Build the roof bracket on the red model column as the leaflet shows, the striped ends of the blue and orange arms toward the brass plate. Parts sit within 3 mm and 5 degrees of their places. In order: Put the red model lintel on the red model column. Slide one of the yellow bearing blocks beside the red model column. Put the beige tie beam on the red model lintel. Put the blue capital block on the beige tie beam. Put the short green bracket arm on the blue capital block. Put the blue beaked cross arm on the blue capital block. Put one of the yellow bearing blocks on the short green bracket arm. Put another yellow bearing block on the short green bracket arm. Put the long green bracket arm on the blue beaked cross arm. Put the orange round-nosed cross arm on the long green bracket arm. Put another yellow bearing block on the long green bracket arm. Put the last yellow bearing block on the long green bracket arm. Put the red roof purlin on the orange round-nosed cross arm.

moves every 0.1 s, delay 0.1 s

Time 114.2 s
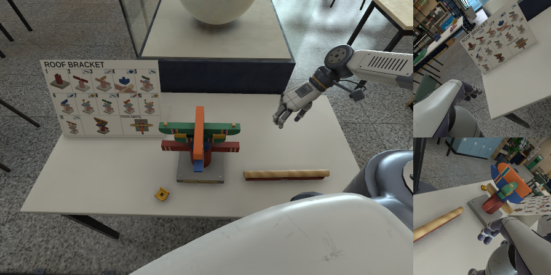C555 R571637362499600501406500466052t515513625i524580626m507581625r490540566l478539559e623555306 L380600272500600500516500401096t515512623i521394624m504394625r487393622l472396602e378553165

R508525502
R502513501
R501504500
hold
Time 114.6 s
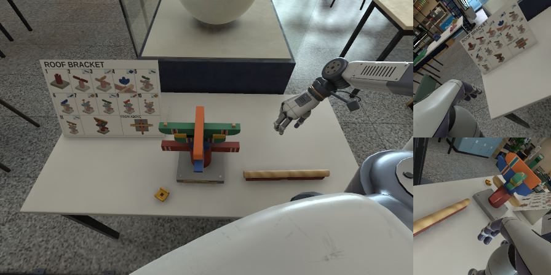C555 R574646363500600501406500466052t515513625i524580626m507581625r490540566l478539559e620556310 L380601272500600500516500401096t515512623i521394624m504394625r487393622l472396602e378553165

hold
R500500501 L500500501 B501501497
B503504486
B506510471
R499500500 B508515457
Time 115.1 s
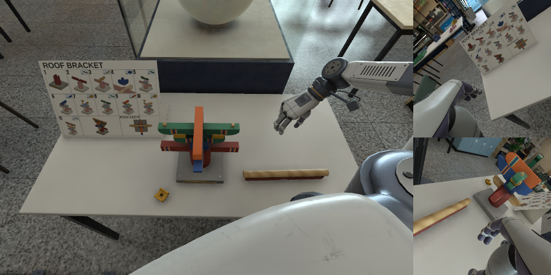C555 R574646363500600501406500466052t515513625i524580626m507581625r490540566l478539559e620556310 L380600272500600500516500401096t515512623i521394624m504394625r487393622l472396602e377553166

B510520445
B511524435
B512527428
B511528424
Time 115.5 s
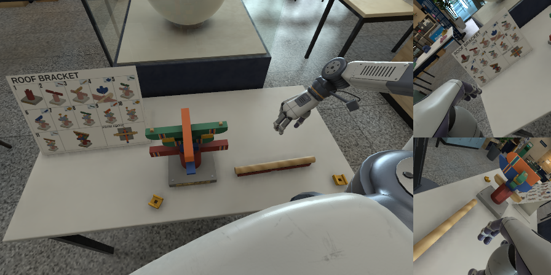C555 R574646363500600501406500466052t515513625i524580626m507581625r490540566l478539559e620556310 L380601272500600500516500401096t515512623i521394624m504394625r487393622l472396602e377553166

B509529425
B506527430
B504525437
B503521447
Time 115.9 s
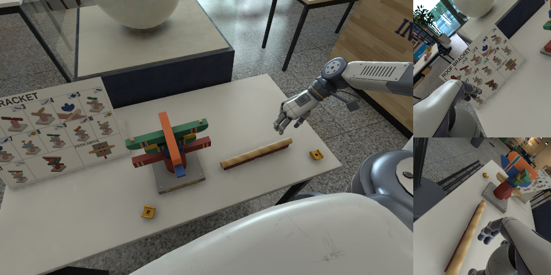C555 R574646363500600501406500466052t515513625i524580626m507581625r490540566l478539559e621556310 L380601272500600500516500401096t515512623i521394624m504394625r487393622l472396602e378553166

B502516460
B500509474
hold
hold
